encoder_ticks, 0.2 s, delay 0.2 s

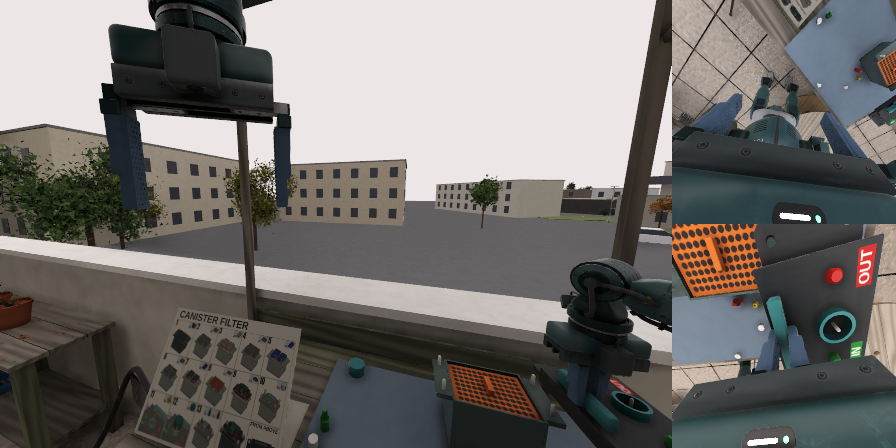R joints 60 100 -51 102 -83 99 33, 319 -532 264, -1 1 -100, -47 -88 0, 14. L joints 165 -3 -134 56 -10 111 -138, 352 20 607, 0 0 -100, 0 -100 0, 110. Torso joints 480. Base. Camera 118 -27 609, 95 -29 -14, -29 -96 0
2735,3184,1470,3212,1108,3173,2422,14,3923,2016,520,2687,1939,3308,473,110,480,0,0,2048

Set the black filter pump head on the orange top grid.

2751,2987,1548,3076,981,3278,2915,0,3923,2018,519,2690,1939,3307,473,110,480,0,0,2048
